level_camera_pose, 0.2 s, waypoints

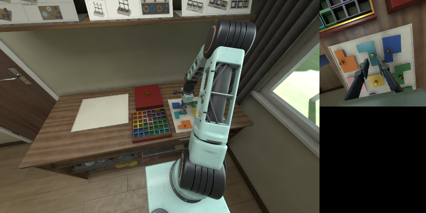R 184 659 532, 0 100 1, -14 -1 99, 29. Base. Camera 734, 0 77 64, 100 0 0
R546665383500600501486499599029 B500500500

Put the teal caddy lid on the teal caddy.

R544667383499600501486499599029
